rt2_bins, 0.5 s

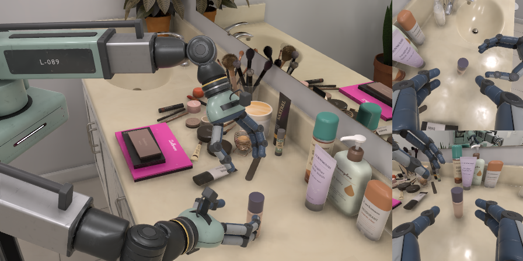R 671 137 111, 33 87 -36, 94 -35 0, 66, tips 0 -42 146, 12 41 147, -12 41 147. L 650 248 169, 53 -29 -80, -48 -88 0, 66, tips 0 42 146, 12 -41 147, -12 -41 147. Camera 820 -417 668, -33 78 -53, 92 39 0

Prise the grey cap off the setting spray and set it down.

0 140 160 95 128 128 128 151 128 129 128 128 128 128 128 128 128 149 105 94 128 128 128 154 128 127 128 128 128 128 128 128 128
